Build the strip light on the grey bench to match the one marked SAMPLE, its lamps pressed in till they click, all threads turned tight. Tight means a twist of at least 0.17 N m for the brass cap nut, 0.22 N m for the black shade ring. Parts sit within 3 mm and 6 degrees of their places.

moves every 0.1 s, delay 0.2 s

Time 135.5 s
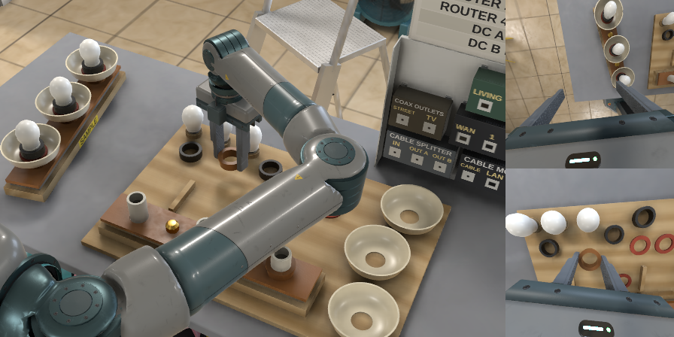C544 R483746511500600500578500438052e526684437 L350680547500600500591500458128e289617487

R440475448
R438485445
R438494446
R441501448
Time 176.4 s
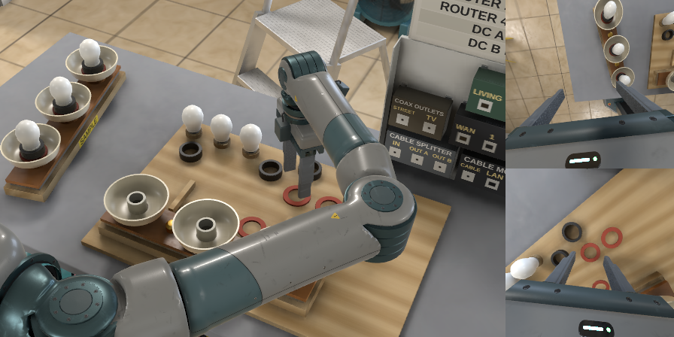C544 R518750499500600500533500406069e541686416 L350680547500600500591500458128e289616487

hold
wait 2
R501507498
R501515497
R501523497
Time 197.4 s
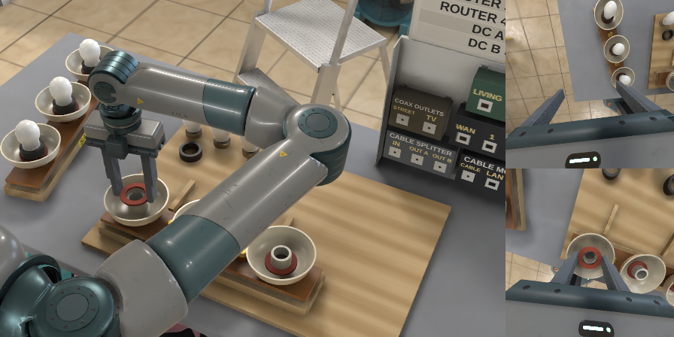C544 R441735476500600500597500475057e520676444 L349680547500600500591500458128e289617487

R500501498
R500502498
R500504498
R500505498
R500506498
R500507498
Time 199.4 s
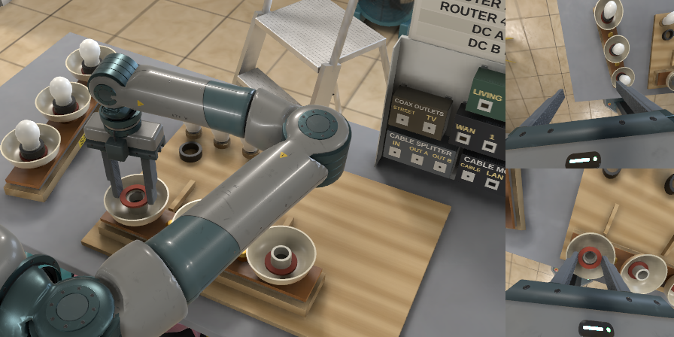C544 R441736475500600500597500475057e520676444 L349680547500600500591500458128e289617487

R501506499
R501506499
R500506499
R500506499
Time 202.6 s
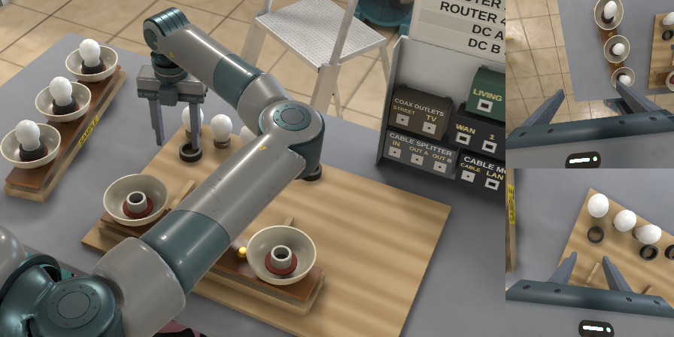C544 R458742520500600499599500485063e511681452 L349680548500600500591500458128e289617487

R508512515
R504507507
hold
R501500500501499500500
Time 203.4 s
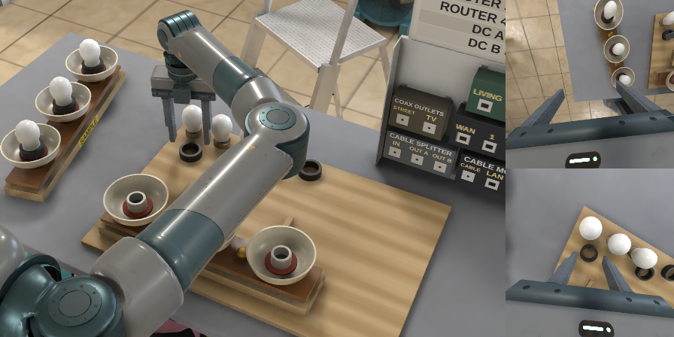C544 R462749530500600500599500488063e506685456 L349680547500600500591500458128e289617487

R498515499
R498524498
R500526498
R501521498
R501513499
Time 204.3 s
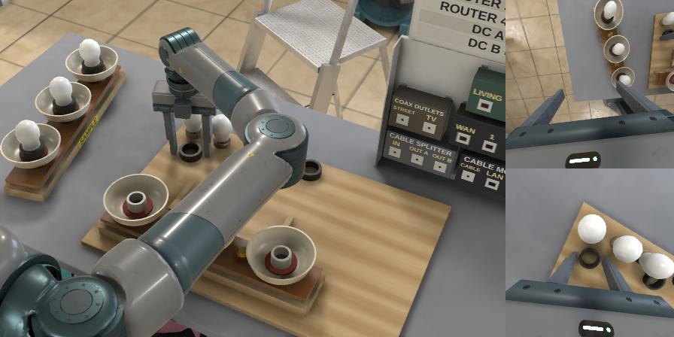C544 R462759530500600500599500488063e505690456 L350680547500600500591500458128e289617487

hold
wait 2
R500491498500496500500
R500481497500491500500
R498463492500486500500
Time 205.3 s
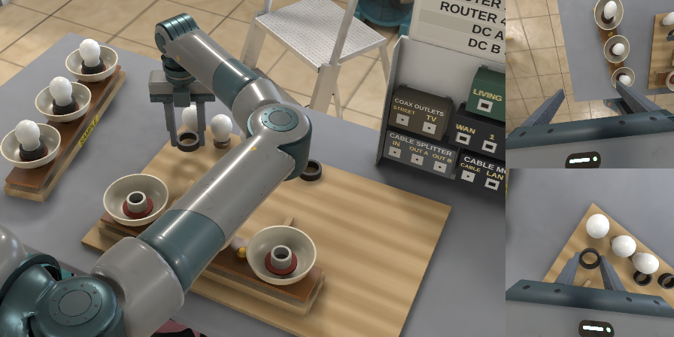C544 R461747527500600500600500504048e506685455 L349680548500600500591500458128e289617487

R476459433499477500500
R473473425499477500500
R472484422498477500500
R472497421498478501500e515498486
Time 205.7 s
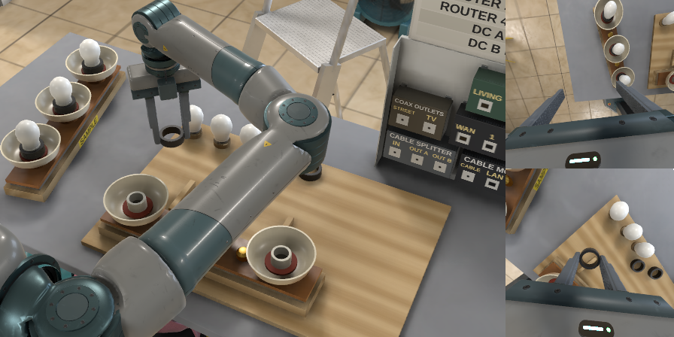C544 R454731510501600502596499529048e513676450 L349680547500600500591500458128e289617487

R473506425498478501500
R477512437498480501500
R483514452498483500500
R489512469499488500500
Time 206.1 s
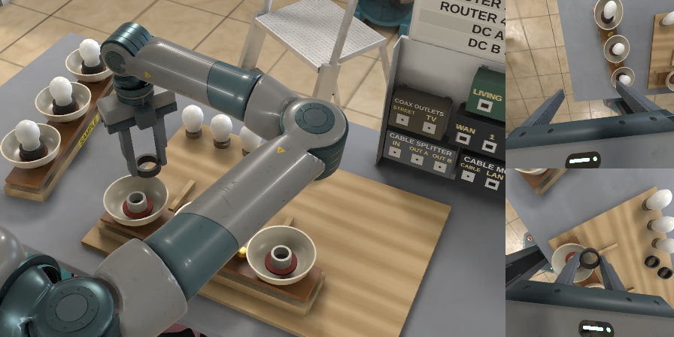C544 R445730486501600502585499552048e518674445 L349680547500600500591500458128e289617487

R494509481499493500500
hold
hold
R500500498500499501500
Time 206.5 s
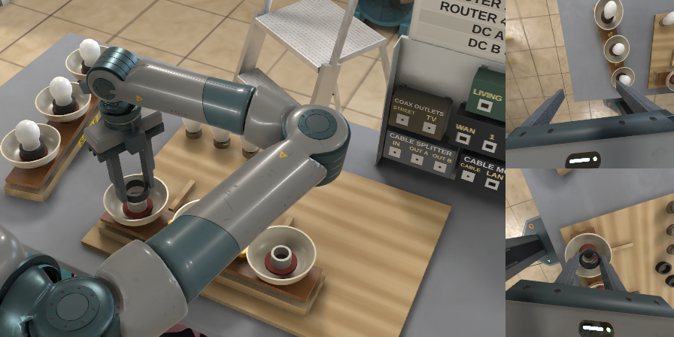C544 R442734476501600501578499563048e519676444 L349680548500600500591500458128e289617487

hold
R500499499
hold
hold
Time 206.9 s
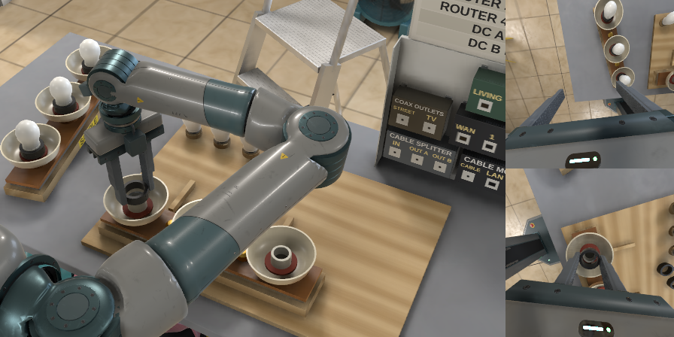C544 R442734475500600500577500564048e520677444 L349680547500600500591500458128e289617487

hold
R500500498
R500502498
R500504498
R500505499
R500505499
R500506499
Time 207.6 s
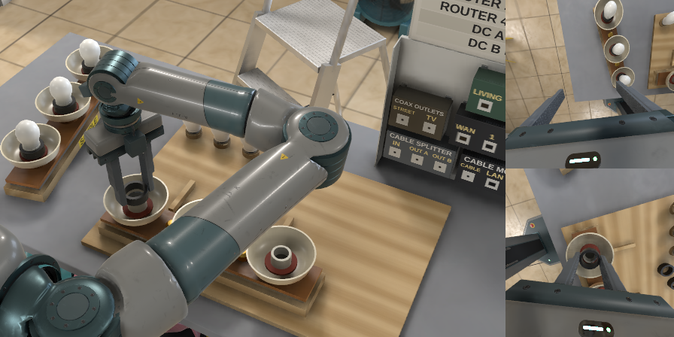C544 R441735475500600500577500564048e520678444 L349680547500600500591500458128e289617487

R500506499
R500506498
R500505498
R501504498
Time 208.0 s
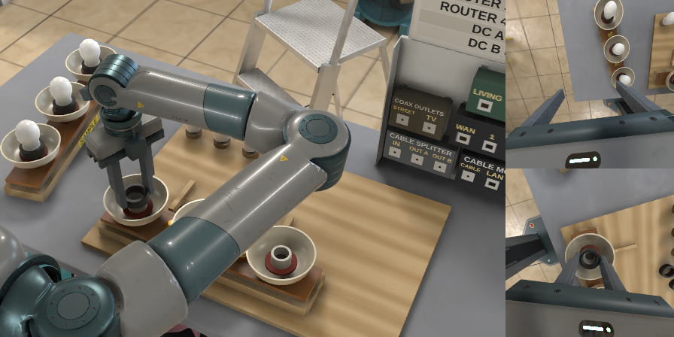C544 R441737476500600500577500564048e520679444 L349680547500600500591500458128e289617487

hold
R500501499
hold
hold
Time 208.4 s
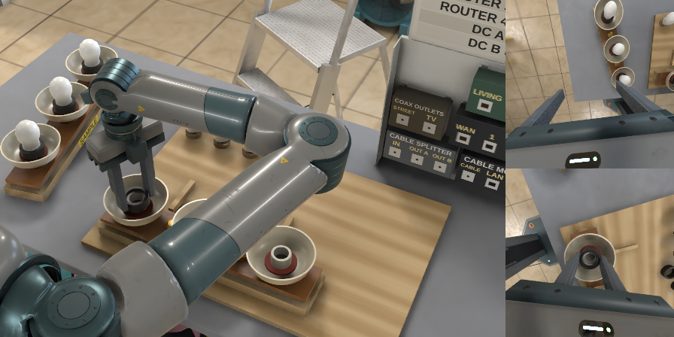C544 R441739475500600500577500564048e520680444 L350680547500600500591500458128e289617487

R500499499500523500500e500479498
R500499498500547500500
R500499498500565500500
R501499498500572500500e498485499
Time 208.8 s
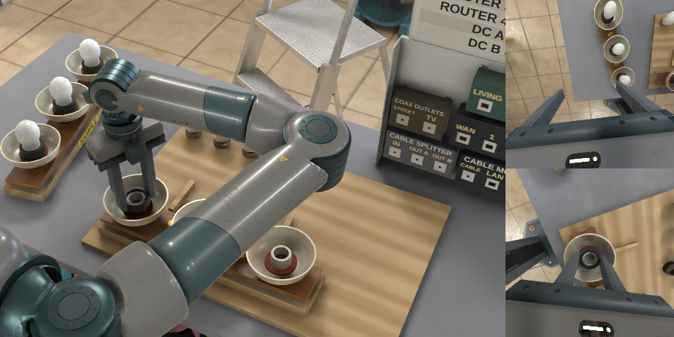C544 R441739475500600500584500555048e520679444 L350680547500600500591500458128e289617487

R501499498500574500500
R501499498500575500500
R501499499500575500500
R501499499500575500500
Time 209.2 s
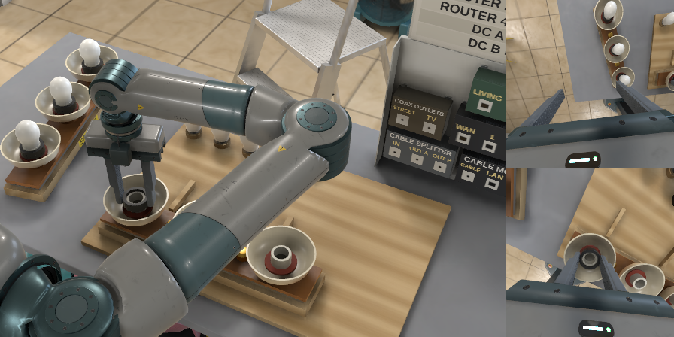C544 R441739475500600500598500478048e520673443 L349680548500600500591500458128e289617487

R501499498499575500500e498491500
R501499498499575500500
R501499498499575500500
R501499498499575500500
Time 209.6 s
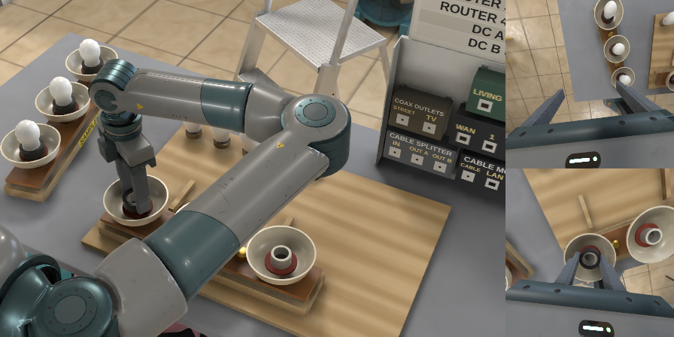C544 R441739475500600500548500413048e520670443 L349680547500600500591500458128e289617487

R501499498499574500500e498489499
R501499498499574500500
R501499498499575500500
R501499498499575500500
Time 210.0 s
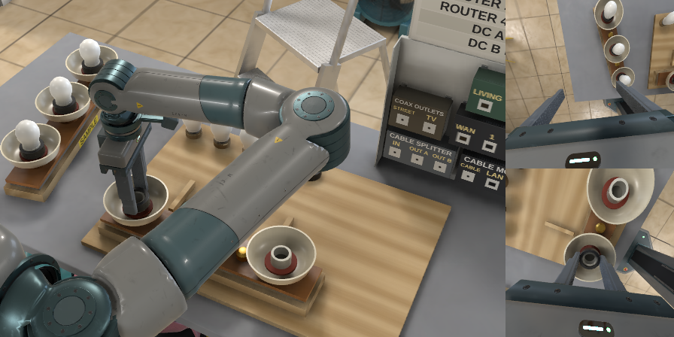C544 R441739476500600500467500406048e520667443 L349680548500600500591500458128e289617487

R501499498499575500500
R501499498500575500500e498489499
R501499498500575500500
R501499498500575500500
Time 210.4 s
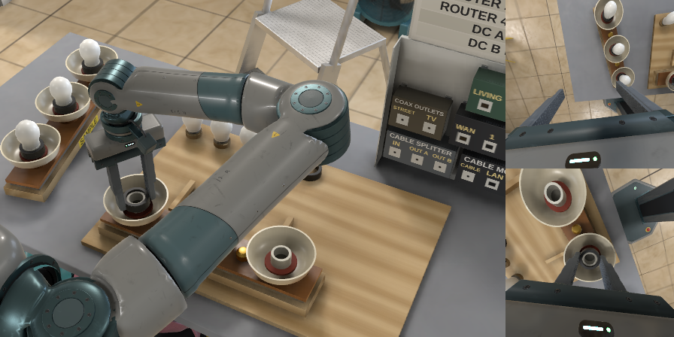C544 R441739476500600500408500462048e519664442 L349680547500600500591500458128e289617487

R501499498500575501500
R500499498500575501500e498489498
R500499498500575500500
R500499498500574500500
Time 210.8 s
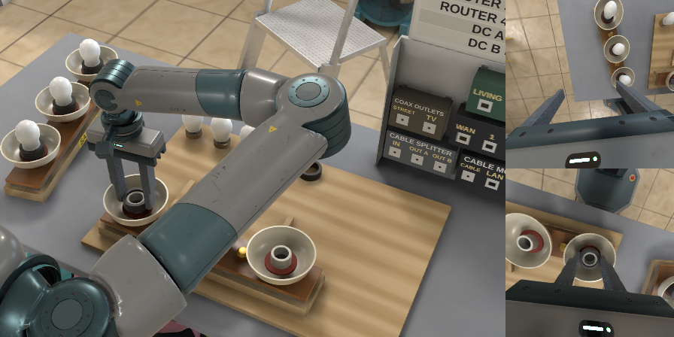C544 R441739476500600500410500544048e518660442 L349680548500600500591500458128e289617487

R500499498500573500500
R500499498500556500500
R500499498500533500500
hold
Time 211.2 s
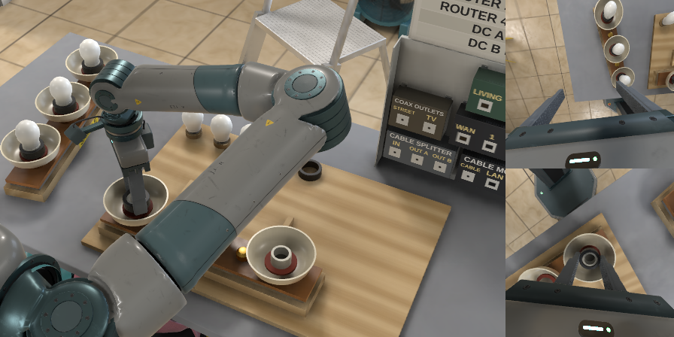C544 R441740475500600500471500596048e518656441 L350680548500600500591500458128e289617487

hold
hold
hold
R500499498501477500510e501502500
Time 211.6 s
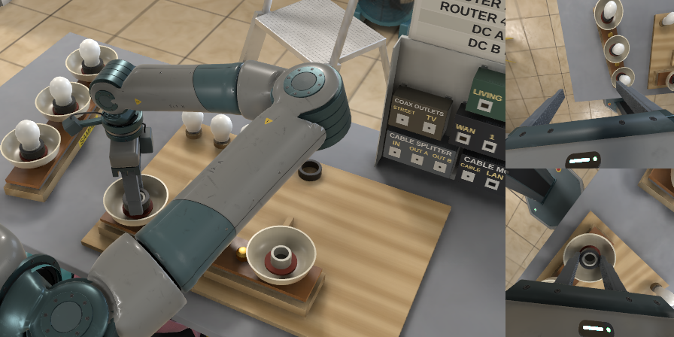C544 R441740475500600500490500599048e517655441 L350680548500600500591500458128e289617487

R500499498500454500509
R501499498500435500500
R501500499500428500500
R501500499500426500500e504513501
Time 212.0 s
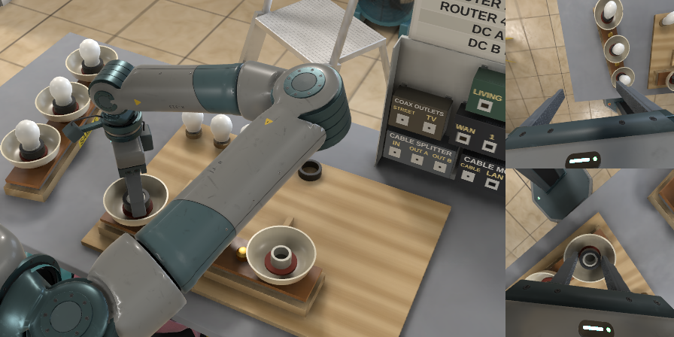C544 R441739475500600500462500592057e517656441 L349680547500600500591500458128e289617487

R501499499500426501500
R500499499500426501500
R500499499500426500500e502511502
R500500499501425500500
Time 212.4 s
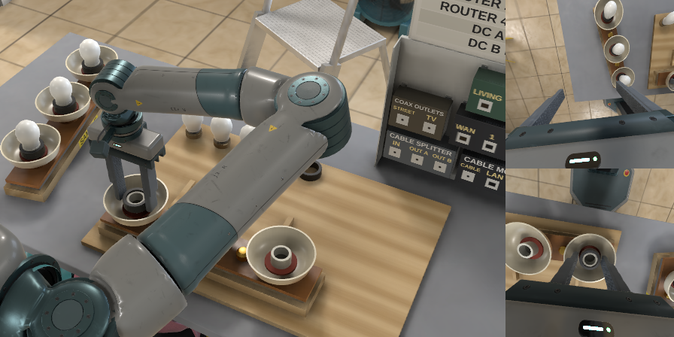C544 R441740475500600499410500544057e518660442 L350680548500600500591500458128e289617487

R501500499501425500500
R501500498500425500500
R501499498500426500500e500511502
R500499499500426500500
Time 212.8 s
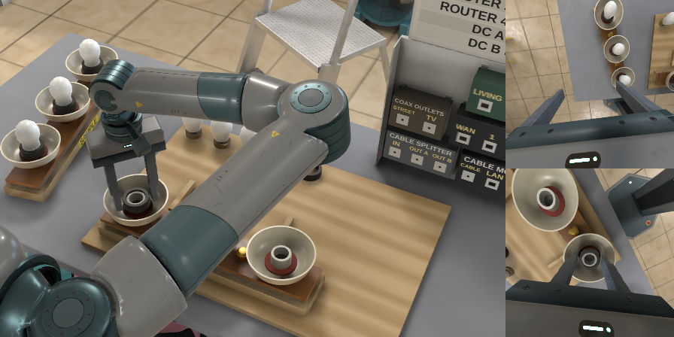C544 R441740475500600500412500453057e519663442 L349680547500600500591500458128e289617487

R500499499500425500500
R500499499500425500500e502511501
R501499499500425500500
R501500498500426500500e500508501
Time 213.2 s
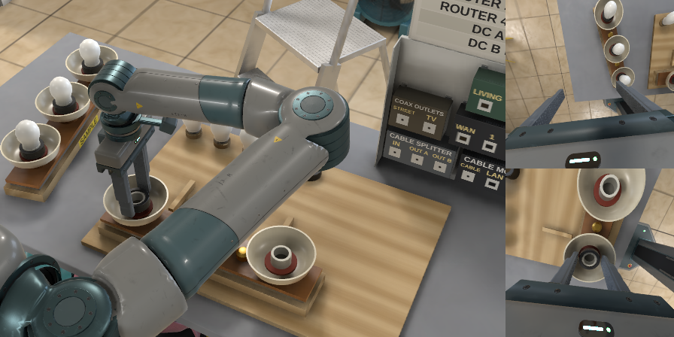C544 R441740475501600500476500403057e519667443 L349680547500600500591500458128e289617487

R501500498500426500500
R500499499500425500500
R500499499500425500500
R500499499500425500500e500508501
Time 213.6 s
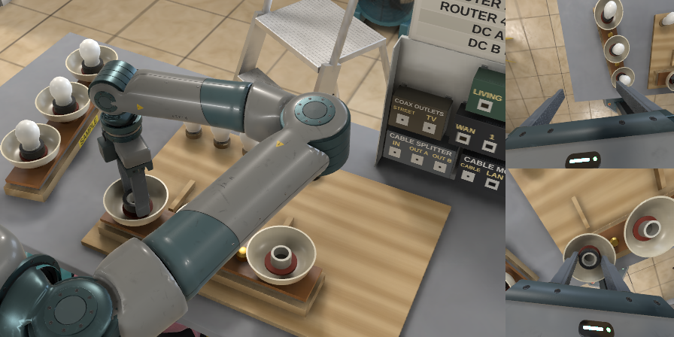C544 R441740475500600500556500417057e520670443 L349680547500600500591500458128e289617487

R501499499500426500500
R501499499500426500500
R501500499500426500500
R500500498500426500500e500508501
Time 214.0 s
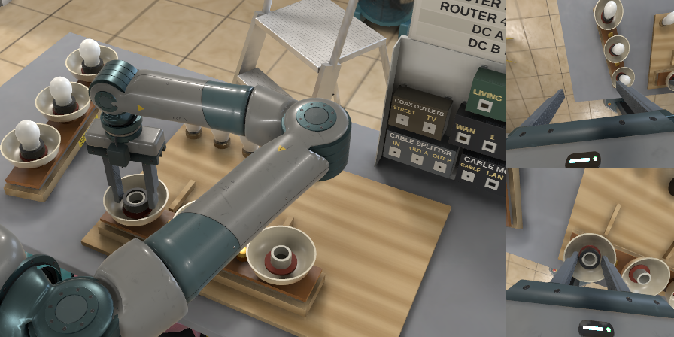C544 R441739475500600500599500487057e520673443 L349680547500600500591500458128e289617487

R500499499500435500500
R500499499500449500480
R500499499500485500500
R501500498500524500500
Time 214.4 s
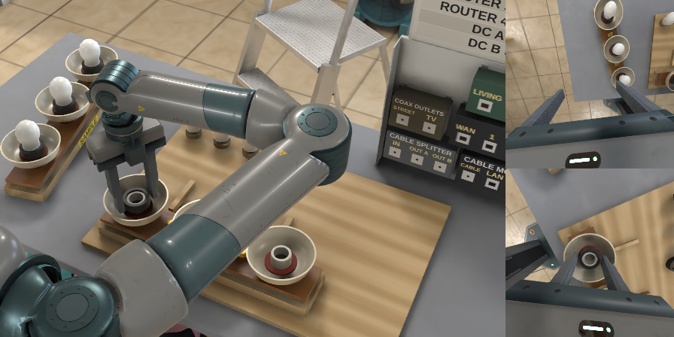C544 R441740475500600500579500561056e520675443 L350680547500600500591500458128e289617487

R501500498500554500500e500494499
R501500498500569499500
R501500498500574499500
R501500498500575500500
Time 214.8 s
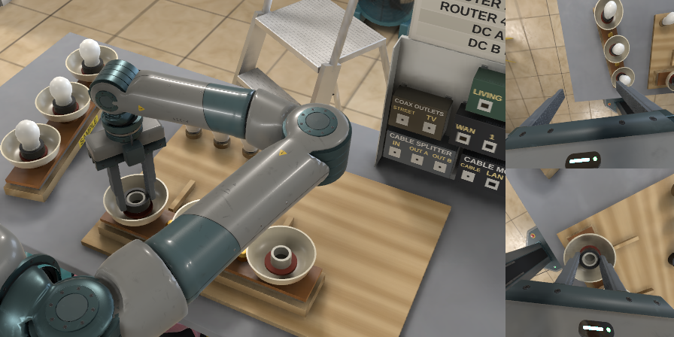C544 R441740475500600500591500541048e520675443 L349680547500600500591500458128e289617487

R501500498500575499500e499491500
R501500498500576499500
R501500498500576499500
R501500498500576500500
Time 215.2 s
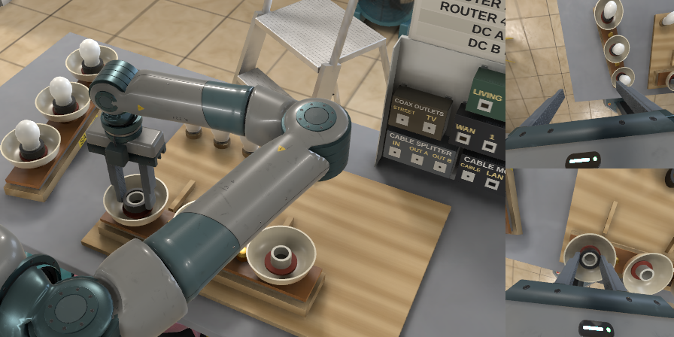C544 R441740475500600500591500459048e520673443 L349680547500600500591500458128e289617487

R501500498500576500500e498492500
R501500498499576500500
R501500498499576500500
R501500498499576500500e497490500
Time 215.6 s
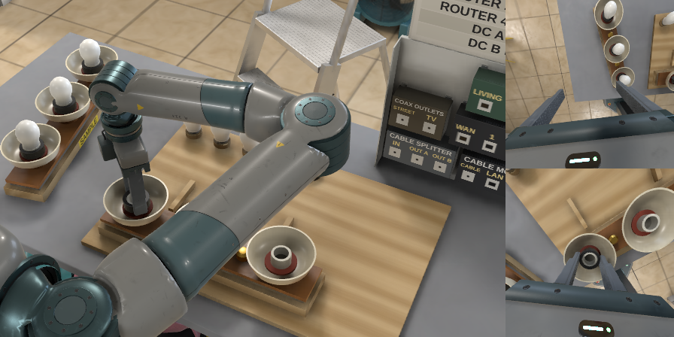C544 R441740475500600500529500404048e520670443 L349680547500600500591500458128e289617487

R501500498499576500500
R501500498499576500500
R501500498499576500500
R501500498499576500500
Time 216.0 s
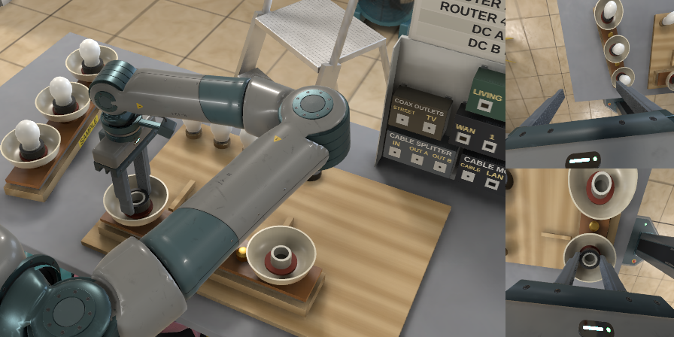C544 R441740476500600500447500415048e519666443 L349680547500600500591500458128e289617487

R501500498500575500500e498489499
R501500498500575500500
R500500498500576500500
R500500498500576500500
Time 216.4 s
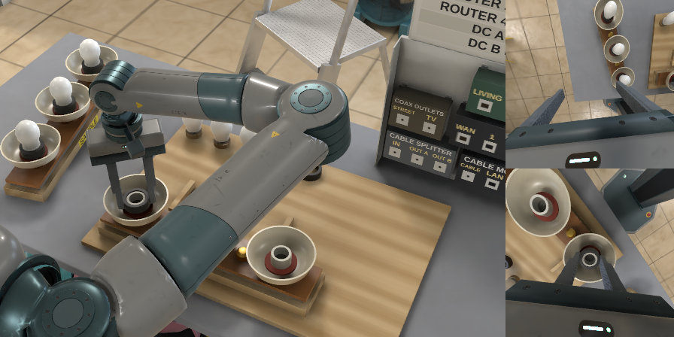C544 R441740476500600500401500484048e519664442 L349680547500600500591500458128e289617487

R500500498500576500500e498490499
R500500498500576500500
R500500498500576500500
R501500498500574500500e498488498
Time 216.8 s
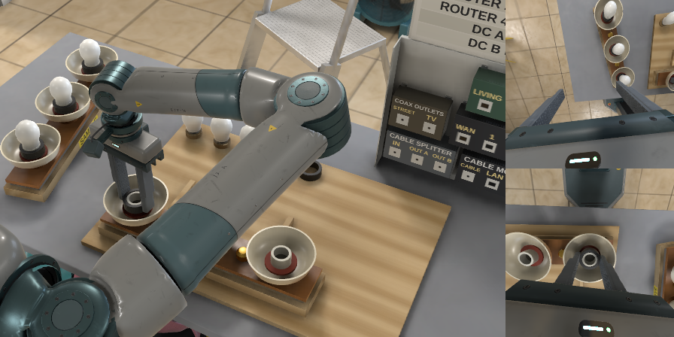C544 R441740476500600500423500564048e518660442 L350680548500600500591500458128e289617487

R501500498500556500500
R501500498500533500500
hold
R500500498500505500500
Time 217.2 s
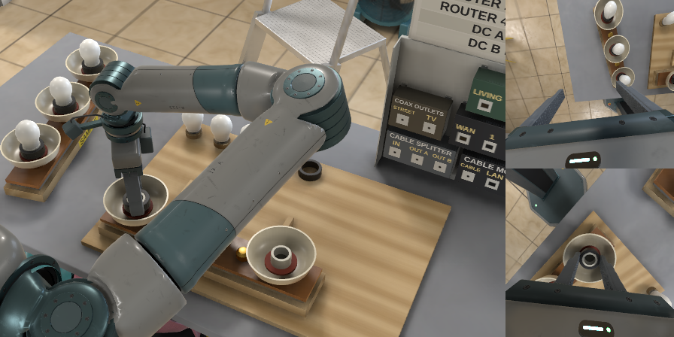C544 R441740475500600500488500599048e517656441 L349680547500600500591500458128e289617487

hold
hold
hold
R500499499
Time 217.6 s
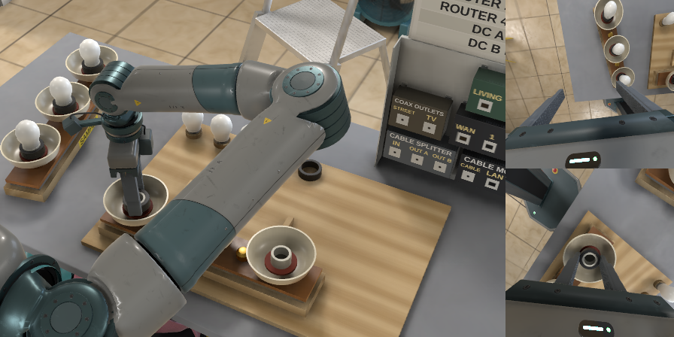C544 R441740475500600500495500600048e517655441 L349680548500600500591500458128e289617487

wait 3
R500499498500476500510
R500499498500453500500
R501500498500434500500
R501500499500428501500e503512501
R501500499500425501500
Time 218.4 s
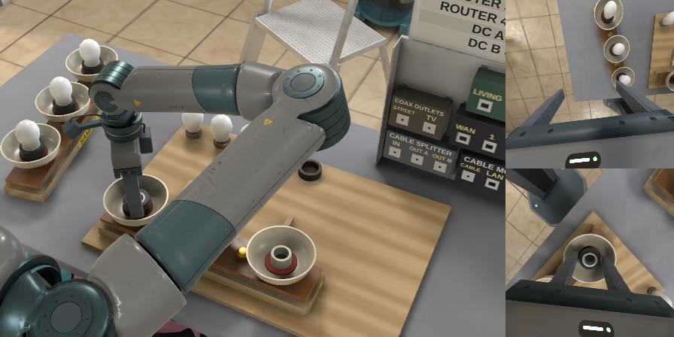C544 R441740475500600500475500597058e517656442 L349680547500600500591500458128e289617487

R501499499501425501500
R500500498501425500500
R500499498501425500500
R500499499500424500500e501510502
